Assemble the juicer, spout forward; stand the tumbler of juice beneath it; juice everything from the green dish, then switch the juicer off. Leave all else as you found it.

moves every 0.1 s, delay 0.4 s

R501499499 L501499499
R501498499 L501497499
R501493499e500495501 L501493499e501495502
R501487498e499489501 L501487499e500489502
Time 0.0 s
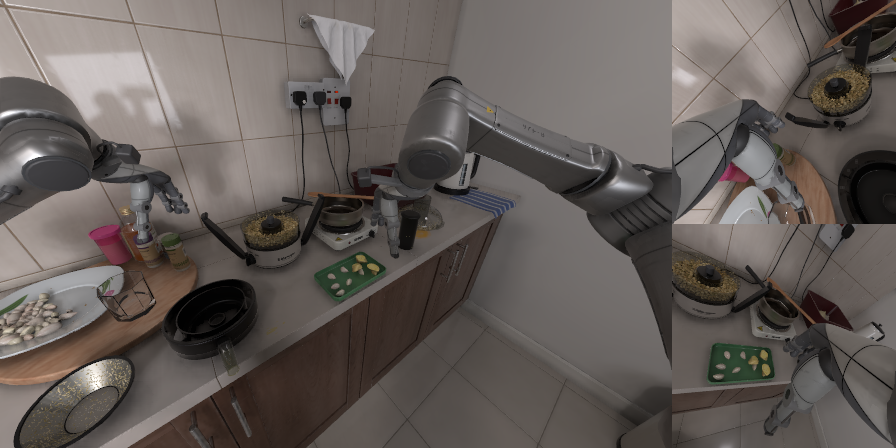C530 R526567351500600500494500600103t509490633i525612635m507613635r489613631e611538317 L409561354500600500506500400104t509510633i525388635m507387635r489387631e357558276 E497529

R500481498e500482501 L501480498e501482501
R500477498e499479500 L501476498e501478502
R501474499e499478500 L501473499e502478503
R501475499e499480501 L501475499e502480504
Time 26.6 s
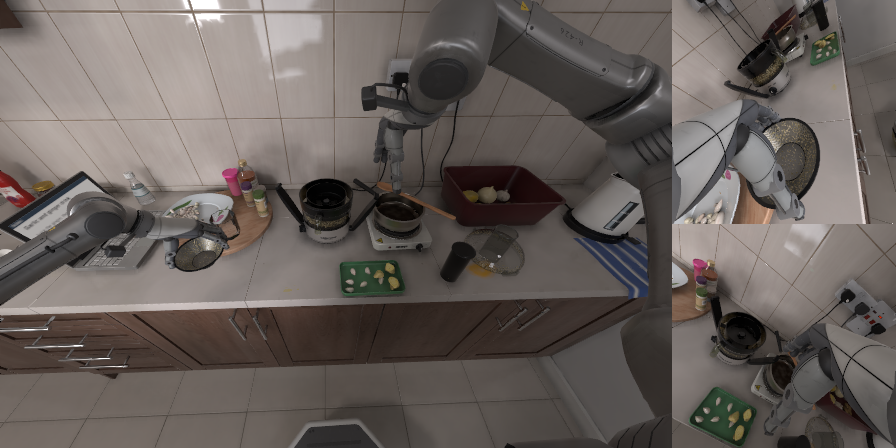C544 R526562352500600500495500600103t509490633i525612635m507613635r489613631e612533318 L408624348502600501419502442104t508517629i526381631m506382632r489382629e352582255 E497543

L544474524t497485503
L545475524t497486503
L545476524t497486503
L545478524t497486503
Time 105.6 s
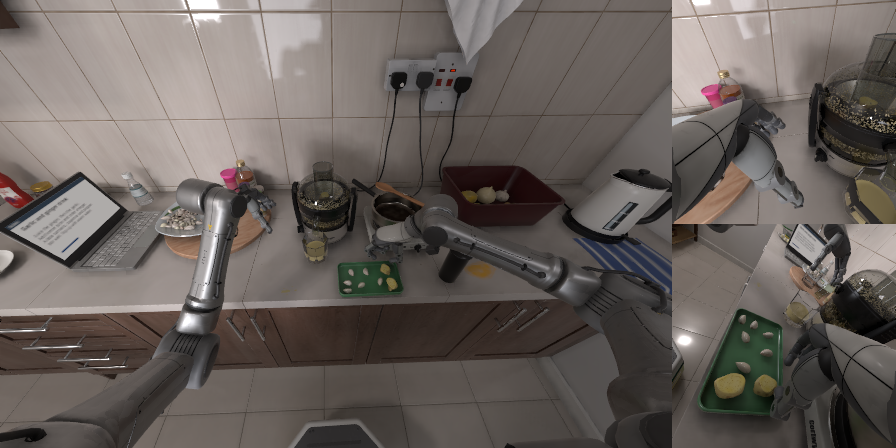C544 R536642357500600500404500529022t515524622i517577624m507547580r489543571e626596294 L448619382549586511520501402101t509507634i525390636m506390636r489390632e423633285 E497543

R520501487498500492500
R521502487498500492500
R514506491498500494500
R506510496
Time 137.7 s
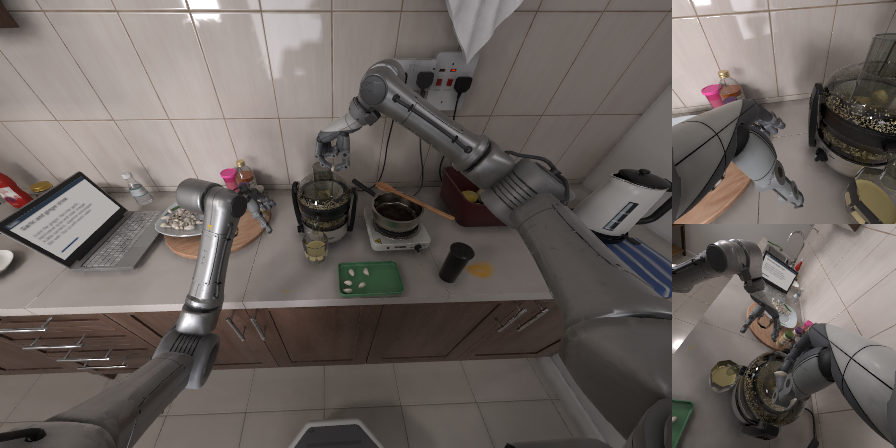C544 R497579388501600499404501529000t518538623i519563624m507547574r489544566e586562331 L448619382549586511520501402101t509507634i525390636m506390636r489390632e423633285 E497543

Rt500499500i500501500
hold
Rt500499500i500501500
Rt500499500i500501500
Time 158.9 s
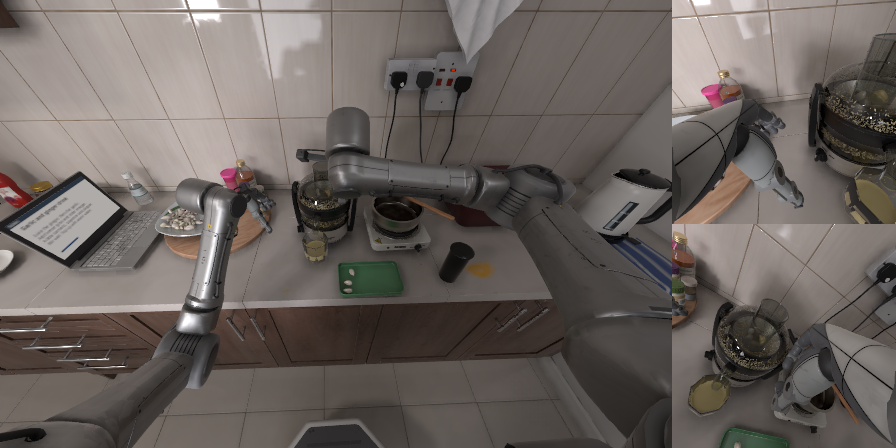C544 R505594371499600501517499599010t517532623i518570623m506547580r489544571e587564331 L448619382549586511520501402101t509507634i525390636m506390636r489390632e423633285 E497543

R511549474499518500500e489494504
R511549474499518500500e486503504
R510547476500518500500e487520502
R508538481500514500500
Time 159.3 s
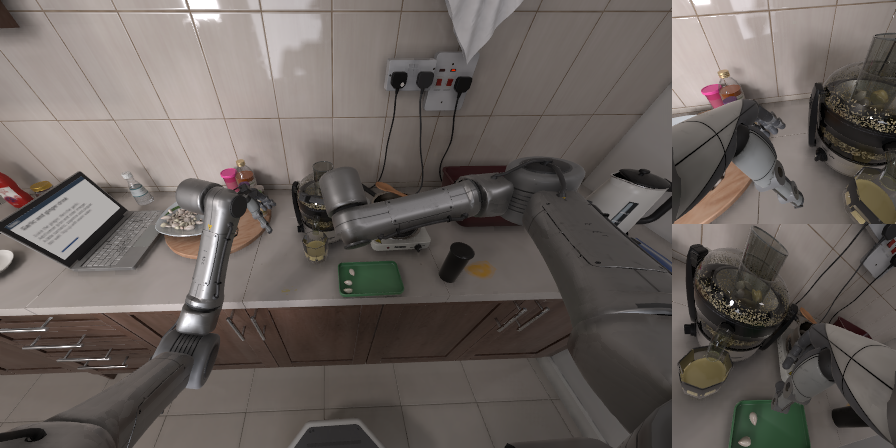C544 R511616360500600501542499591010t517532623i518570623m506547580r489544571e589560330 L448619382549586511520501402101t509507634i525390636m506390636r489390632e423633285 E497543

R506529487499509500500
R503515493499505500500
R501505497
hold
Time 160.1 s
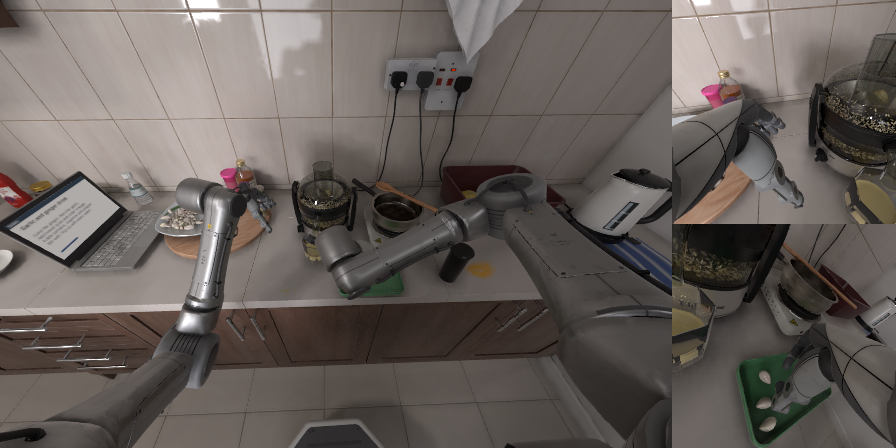C544 R516642347500600500569500572010t517532623i518570623m506547580r489544571e583569331 L448619382549586511520501402101t509507634i525390636m506390636r489390632e423633285 E497543

R489513507
R491517505500499500500
R496516502
R500510500
hold
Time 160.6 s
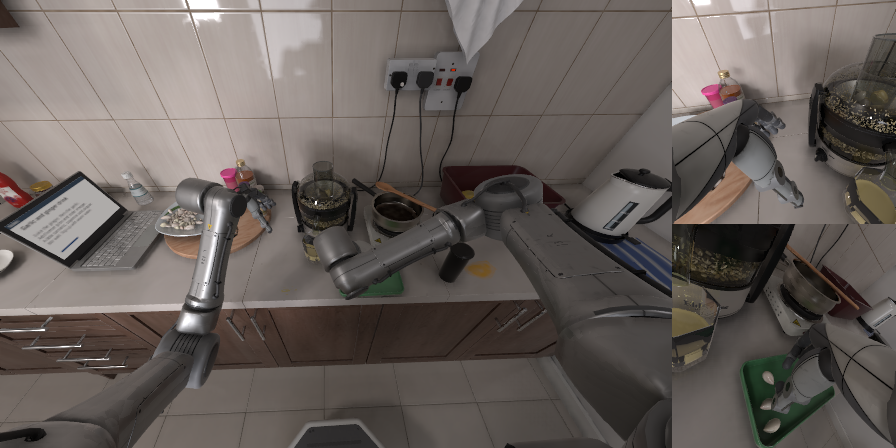C544 R514644349500600501568500573010t517532623i518570623m506547580r489544571e582569331 L448619382549586511520501402101t509507634i525390636m506390636r489390632e423633285 E497543

R501500498
Rt501503499i500499500
Rt501506500i500496501
Ri500496500
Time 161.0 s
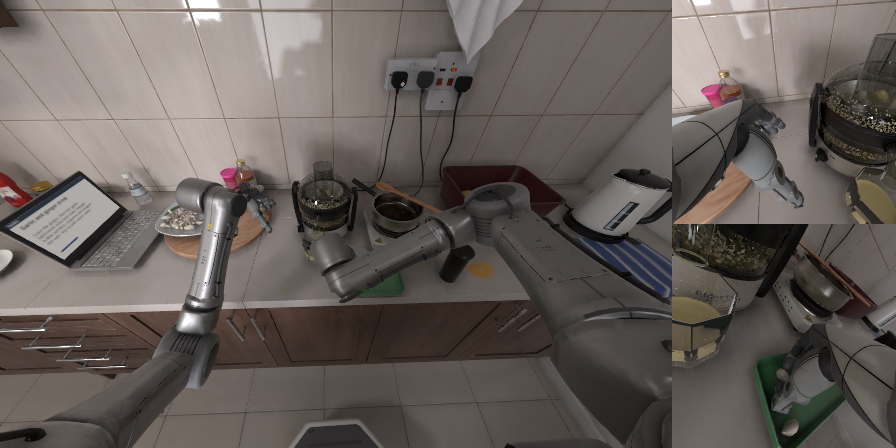C544 R513650350500600500568500573010t517532623i518570623m506547580r489544571e579574331 L448619382549586511520501402101t509507634i525390636m506390636r489390632e423633285 E497543

Rt501505500i501495500
Rt501505500i501495500
Rt501505500i500495500
R500499499t500502499i500498499
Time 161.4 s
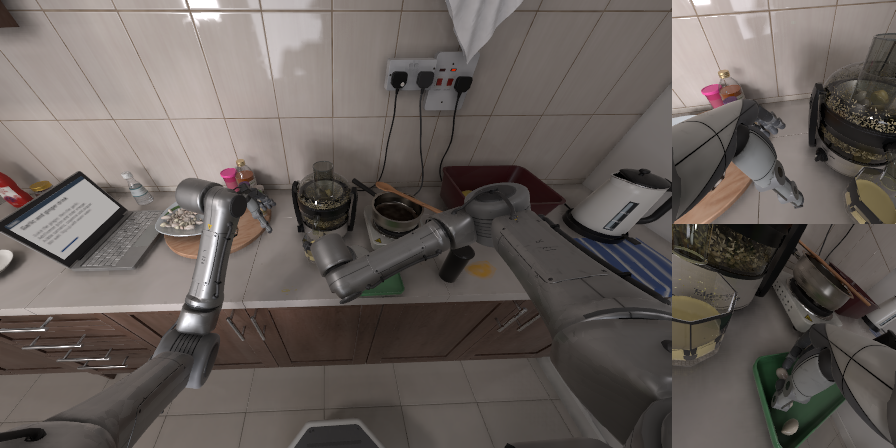C544 R513650350500600500568500573005t517536622i518568624m506547580r489544571e580574331 L448619382549586511520501402101t509507634i525390636m506390636r489390632e423633285 E497543

Rt500502498i500497498m500500497r500500498
Rr500500497
Rt500504499i500496498m500500496r500500497
Rt500505499m500500497r500500497
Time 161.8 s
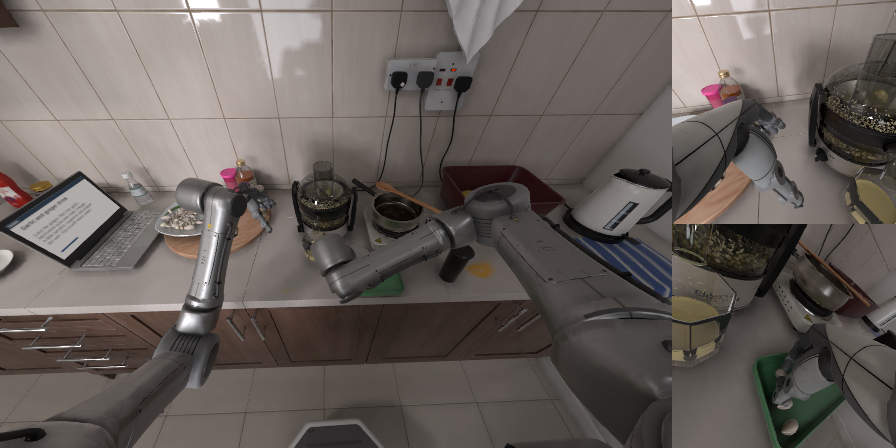C544 R513650350500600500568500573000t518539623i519565625m506547580r489544571e580574331 L448619382549586511520501402101t509507634i525390636m506390636r489390632e423633285 E497543

hold
hold
R500496499
R500492499e498492502
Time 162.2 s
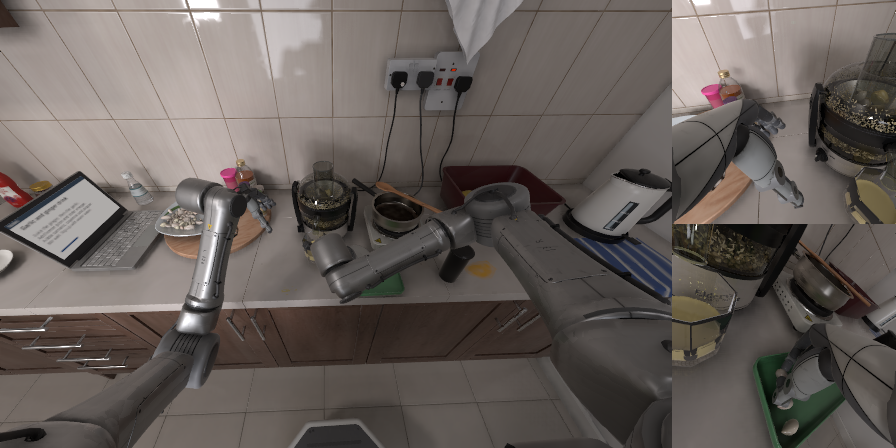C544 R513650350500600500568500573001t518539622i519564624m507547576r489544568e580574331 L448619382549586511520501402101t509507634i525390636m506390636r489390632e423633285 E497543

R500482501
R499472504500499500500
R497461509500497500500
R496455514500496500500e502467504
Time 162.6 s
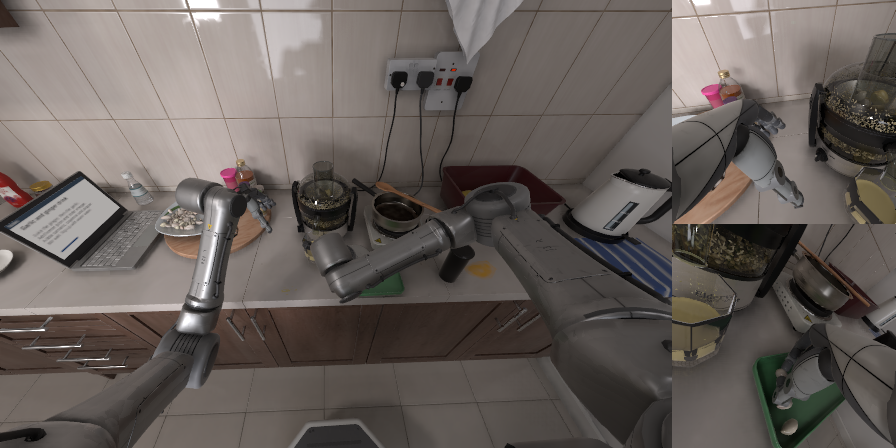C544 R513649350500600500568500573000t518539622i519564624m507547575r489544566e580574331 L448619382549586511520501402101t509507634i525390636m506390636r489390632e423633285 E497543

R495451517500496500500e497451505
R494450518500496499500e496449503 Le500499500
R492450518500495500500e497458500
R492450519500495500500e499468499 Le500500502
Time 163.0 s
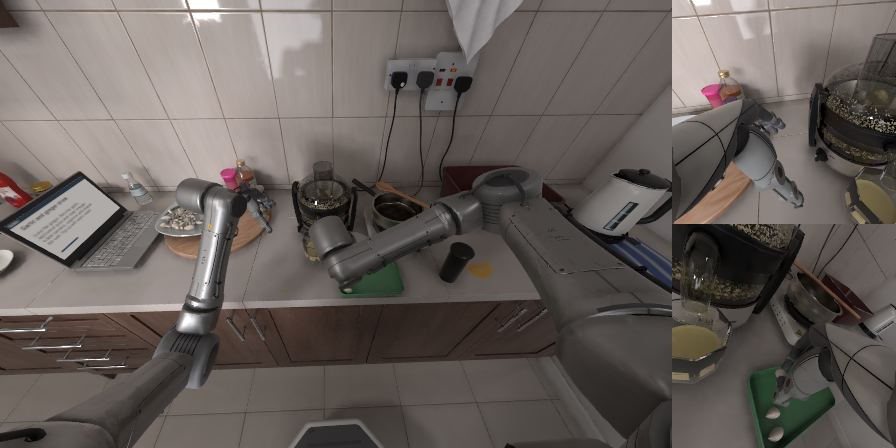C544 R512636353500600500566500575000t518539622i519564624m507547575r489544566e580566332 L448619382549586511520501402101t509507634i525390636m506390636r489390632e423633285 E497543

R492451521500495500500e499471498
R493452523500496500500
R492455523500496500500
R489454525500495500500
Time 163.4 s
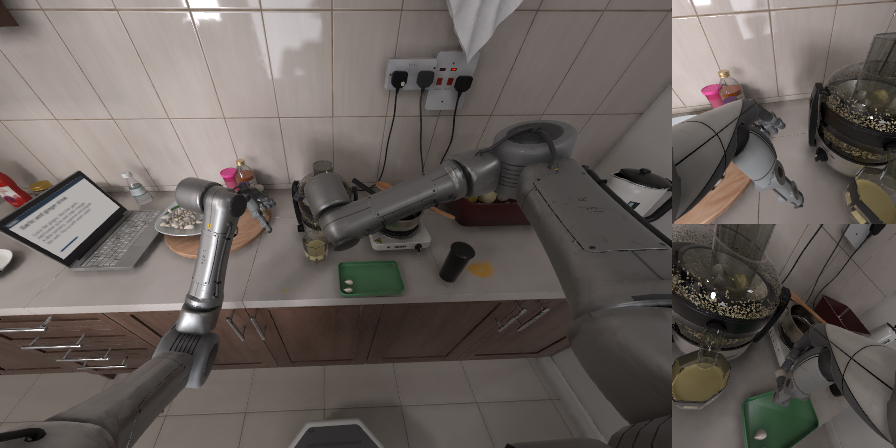C544 R509615361500600500561500580000t518539622i519564624m507547575r489544566e580545333 L448618382549586511520501402101t509507634i525390636m506390636r489390632e423632285 E497543

R487457527500495500500
R486459529501496500500e484481499
R485463534501496500500e479484500
R483471537501495500500e476490501
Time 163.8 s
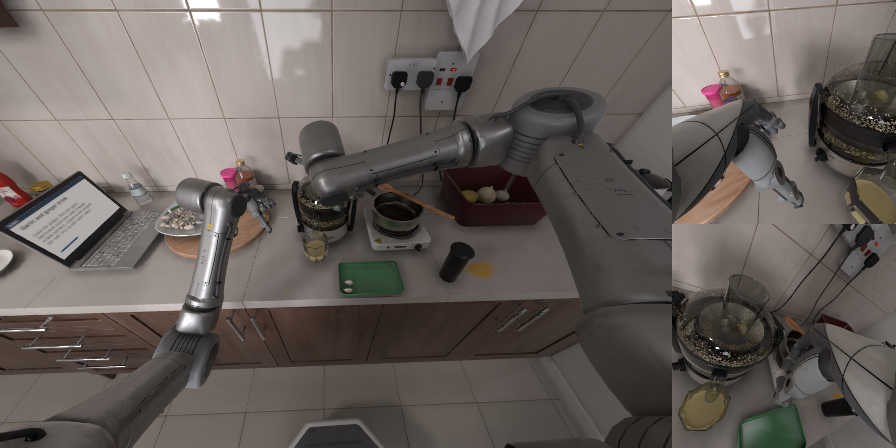C544 R505596371500600500555500583000t518539622i519564624m507547575r489544566e578535332 L448619382549586511520501402101t509507634i525390636m506390636r489390632e423633285 E497543

R480485539501495500500
R480500538501496500500
R485513527501497501500
R493520514t500503499i501497499m500500499r500501499
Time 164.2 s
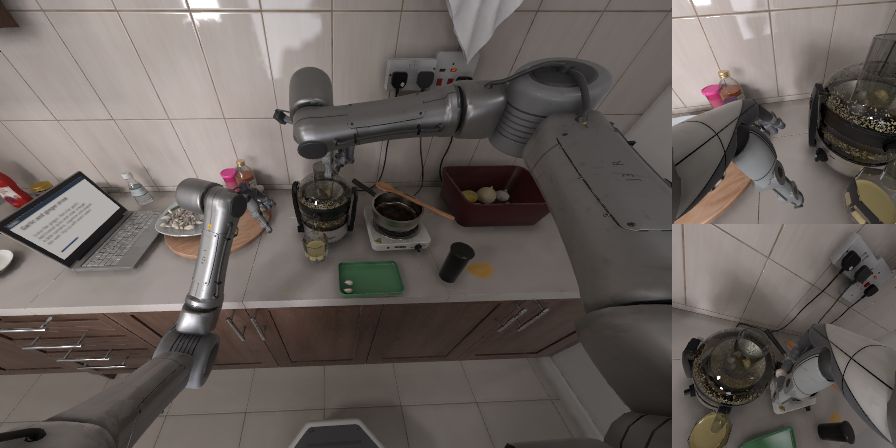C544 R499580385500600499550501587000t518539622i519564624m507547575r489544566e572527332 L448619382549586511520501402101t509507634i525390636m506390636r489390632e423633285 E497543

R499514504t500501500i500499500r500501500
R501505499t500499500i500501500m500500501r500499500
Rm500500501r500499501
Rt500499500i500501500
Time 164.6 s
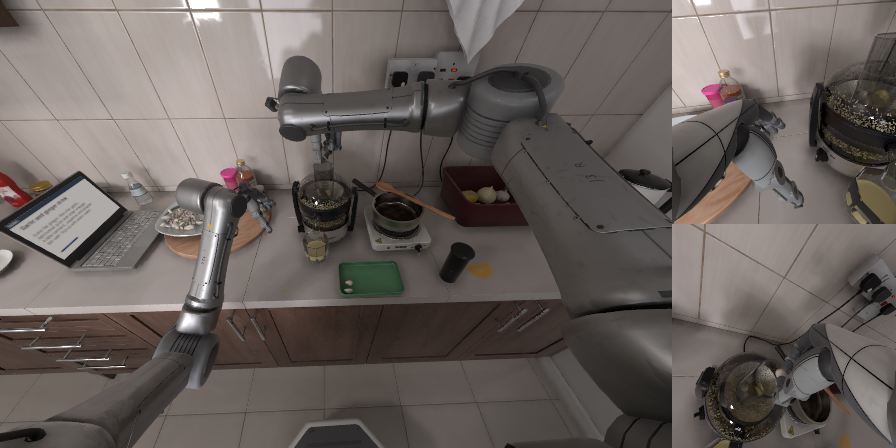C544 R491581398500600499545501589000t518539622i519564624m507547575r489544566e561528333 L448619382549586511520501402101t509507634i525390636m506390636r489390632e424633285 E497543

Rt500499500i500501500
Rt499497500i499503500
Rt499494500i499505500m500500501r500500501
Ri499503500m500500502r500500503
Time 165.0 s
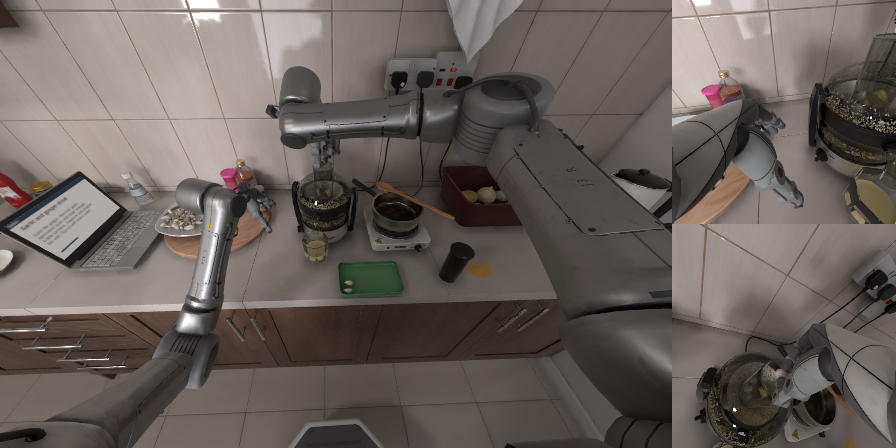C544 R491583399500600500545500589002t518538623i519566624m507547575r489543566e560531334 L448619382549586511520501402101t509507634i525390636m506390636r489390632e423633285 E497543

Ri500501500m500500502r500500504
Rm500500502
Rm500500502
Rm500500502r500500501
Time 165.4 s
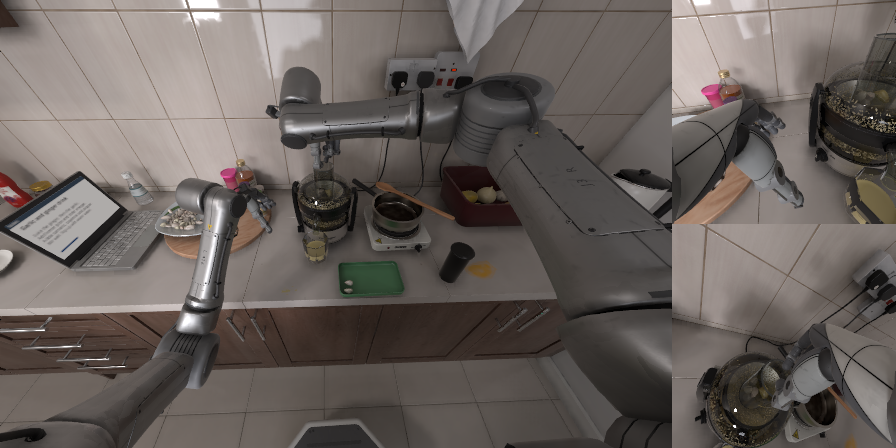C544 R491583399500600500545500589008t517534623i518570624m507547576r489543567e560531333 L448619382549586511520501402101t509507634i525390636m506390636r489390632e423633285 E497543

Rm500500502
hold
R502498498i500499500
R504489493500499500500
R508481486500498500500
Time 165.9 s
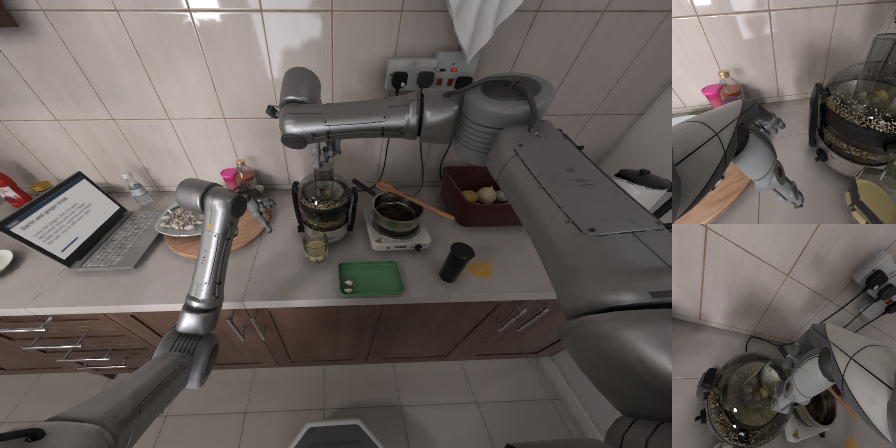C544 R491583399500600500545500589010t517532623i518570624m507546579r489543571e560531334 L448619382549586511520501402101t509507634i525390636m506390636r489390632e423633285 E497543

R516483473500497500500e525486495
R521492461500496500500
R522506456500496500500
R520520456499496500500
R517530460499495499500
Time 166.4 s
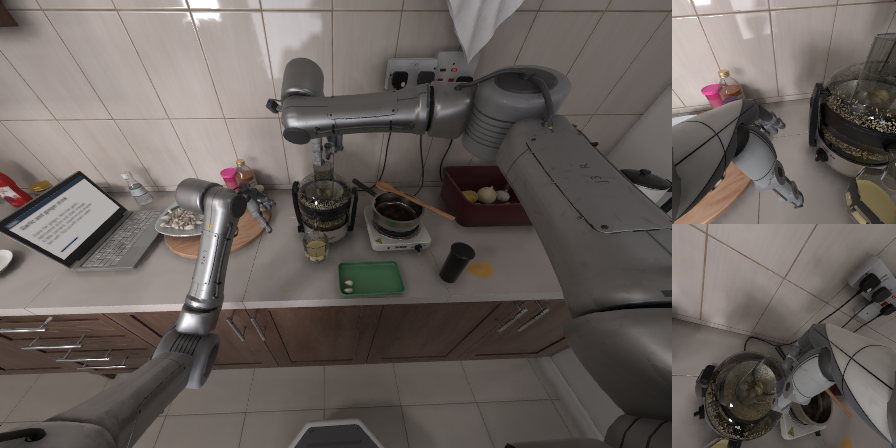C544 R493579395500600500543500590010t517532623i518570624m507546580r489543571e563529333 L448619382549586511520500402101t509507634i525390636m506390636r489390632e423633284 E497543

R514536463499495499500e523515498
R512540465499496500500
R511541467499496500500
R511542469499495500500
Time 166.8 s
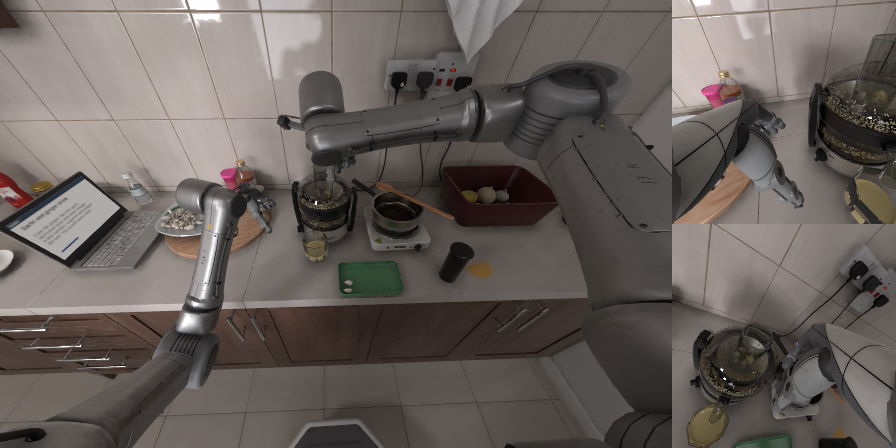C544 R501583378500600501537499593010t517532623i518570624m507546580r489543571e577527331 L448619382549586511520501402101t509507634i525390636m506390636r489390632e423633285 E497543

R510542470499495500500
R510544471499496499500e509527500
R509545472499496499500e506528500
R509544473499495500500e508530499 Le501498500
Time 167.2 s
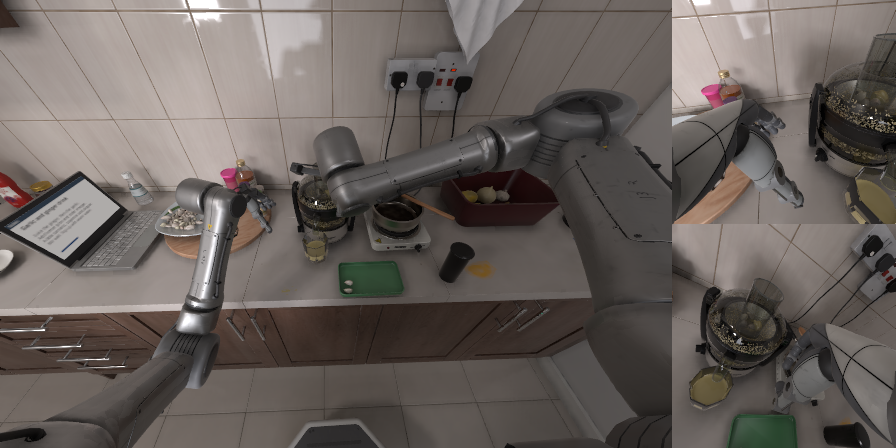C544 R506600364500600501531499595010t517532623i518570624m507546580r489543571e586535330 L448619382549586511520501402101t509507634i525390636m506390636r489390632e423633285 E497543

R509543473500495500500e508531498 Le500497500
R509544474500496500500e506534497
R508542476499496500500e506532496
R506535482499497500500e506526496
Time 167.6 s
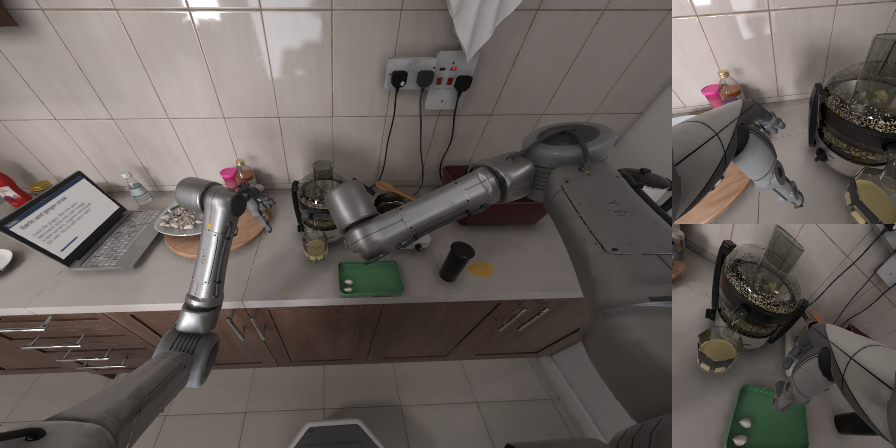C544 R510618353501600500524499597010t517532623i518570624m507546580r489543571e590546330 L448619382549586511520501402101t509507634i525390636m506390636r489390632e423633285 E497543

R504526487500498501500e503521496
R502514493e502510498
R501504497500499500500e500504499
hold
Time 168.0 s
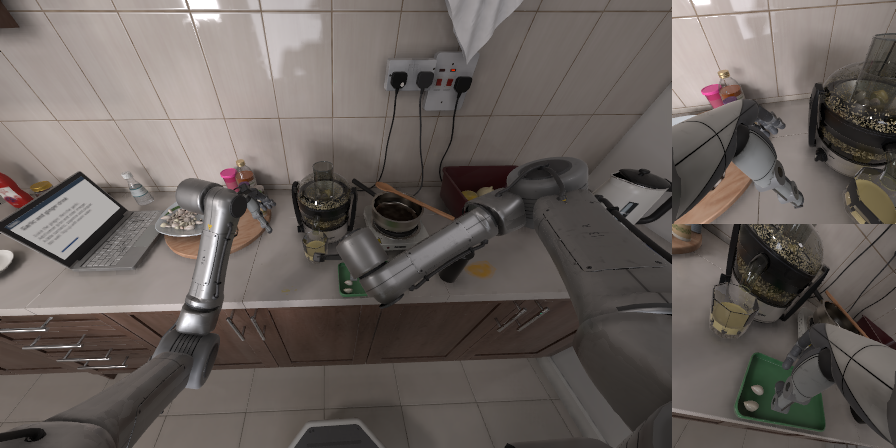C544 R514637343501600500518500598010t517532623i518570624m507546580r489543571e593560329 L448619382549586511520501402101t509507634i525390636m506390636r489390632e423633285 E497543

hold
hold
hold
R497500502505500499500
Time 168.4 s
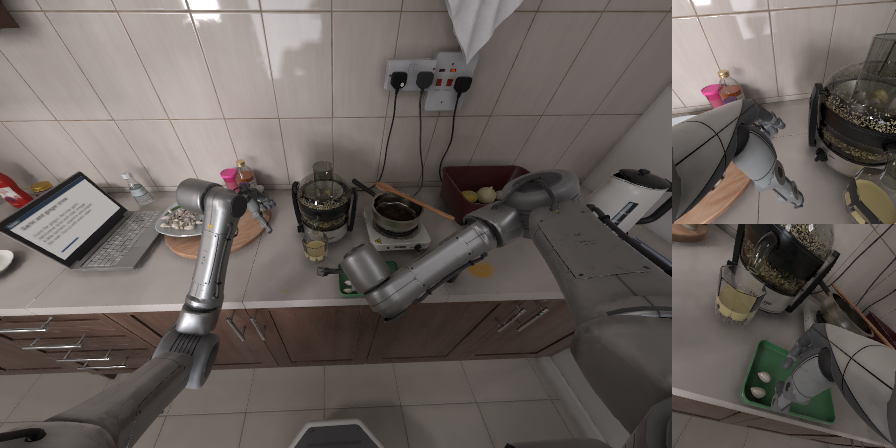C544 R515642340500600500516500599010t517532623i518570624m507546580r489543571e594565328 L448619382549586511520501402101t509507634i525390636m506390636r489390632e423633285 E497543

R494501504510500499500
R492503505513500498500
R492504505513500498500e480512504
R493508503510500499500e484511503
R496511502505500499500
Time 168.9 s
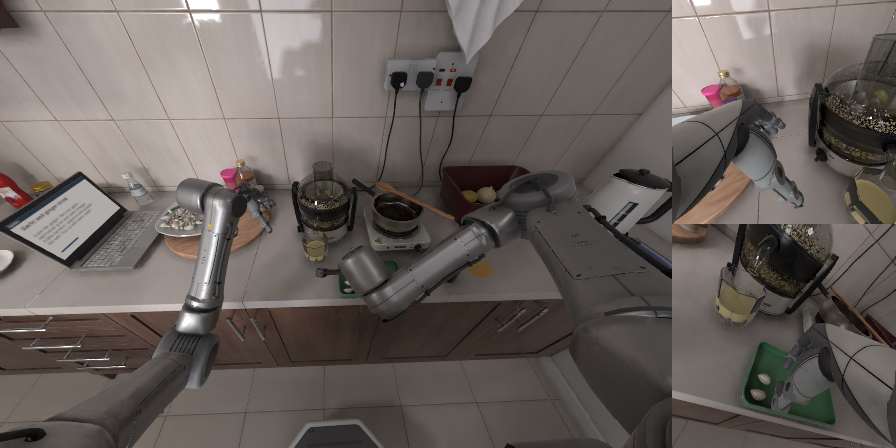C544 R514642342501600504516495599010t517532623i518570624m507546580r489543571e593566328 L448619382549586511520501402101t509507634i525390636m506390636r489390632e423633285 E497543

R498509503
R498505506
R497503507
R497503507t500499500
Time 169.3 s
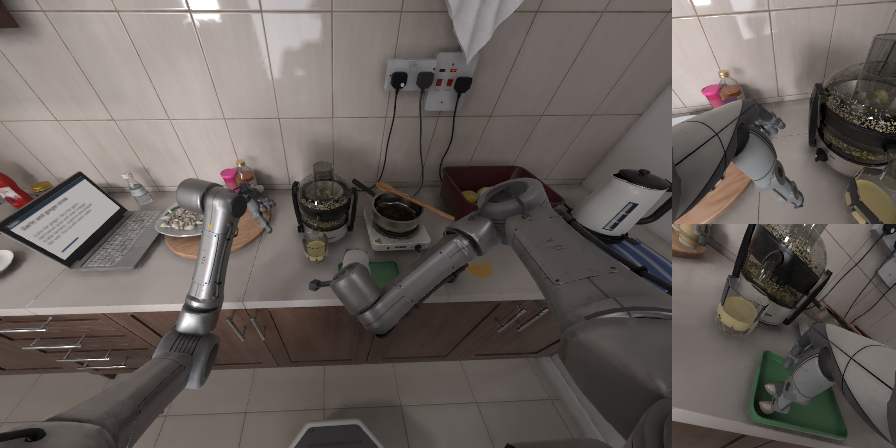C544 R511645344503598520516480597010t517532623i518570624m507546580r489543571e586571330 L448619382549586511520501402101t509507634i525390636m506390636r489390632e423633285 E497543

R498501504
R500499501t500498502
R502493499498500501500
R503489497495500501500t499498502
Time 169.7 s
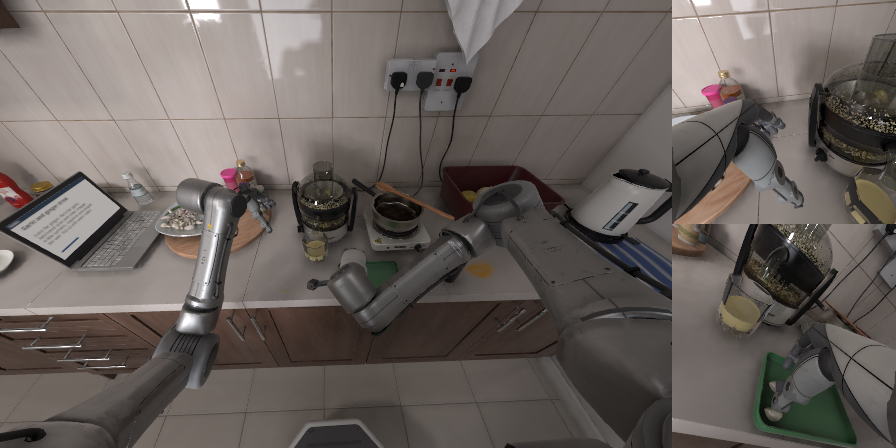C544 R510647347504598520516479596008t517534621i518570624m507546580r489543571e585573330 L448619383549586511520501402101t509507634i525390636m506390636r489390632e423633285 E497543

R504489495491500501500t500499500e511484500
R505491495488500502500e513482499
R505493495489500502500t500500499
R504495496491500502500
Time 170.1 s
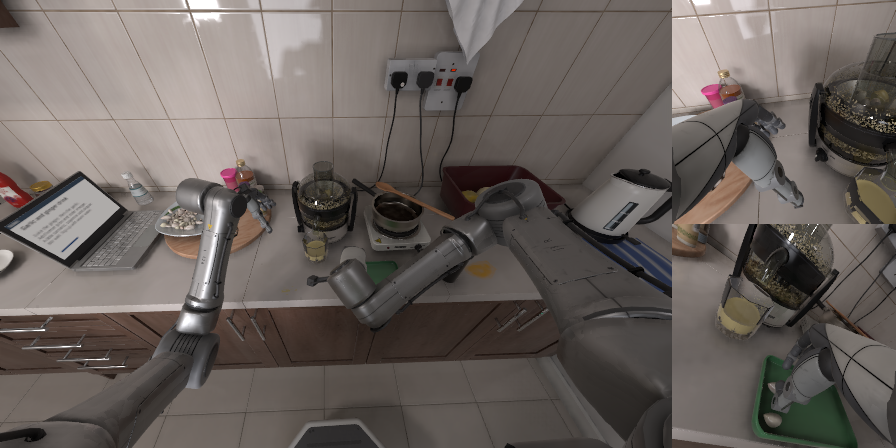C544 R510645348503598518516482597010t517532623i518570624m507546580r489543571e585572330 L448619382549586511520501402101t509507634i525390636m506390636r489390632e423633285 E497543

hold
hold
hold
R496504498500497500500
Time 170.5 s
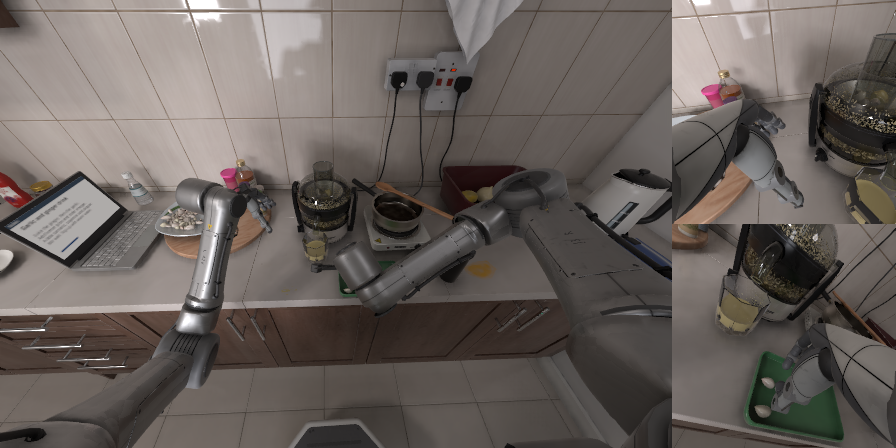C544 R511642345501600503517497599010t517532622i518570624m507546580r489543571e590566329 L448619382549586511520501402101t509507634i525390636m506390636r489390632e423633285 E497543

R492509497500495500500
R492511498500495500500
R495512499500497500500
R498512500
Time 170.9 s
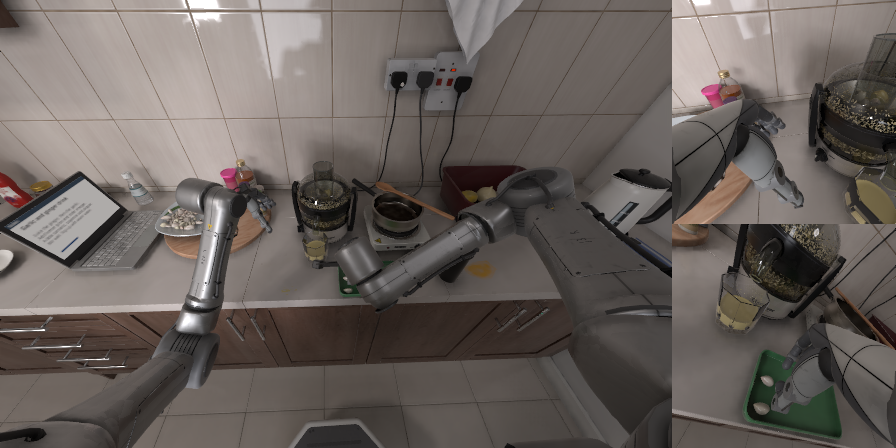C544 R511642345500600500516500599010t517532622i518570624m507546580r489543571e592565329 L448619382549586511520501402101t509507634i525390636m506390636r489390632e423633285 E497543

R500511500
R501506499
R500502499
Rt500501500
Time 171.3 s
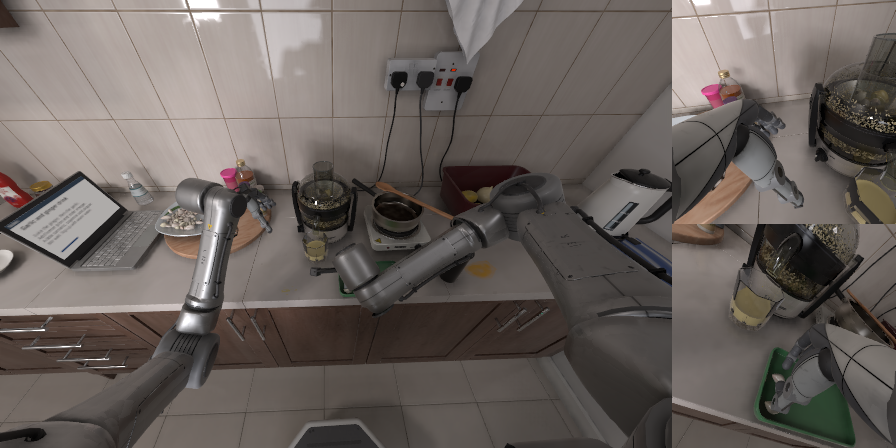C544 R509647345500600500510500599010t517532622i518570624m507546580r489543571e590568329 L448619382549586511520501402101t509507634i525390636m506390636r489390632e423633285 E497543

Ri500497499
Rt501505500i501494499
R501500499i501495500
Rt501505500i501495500
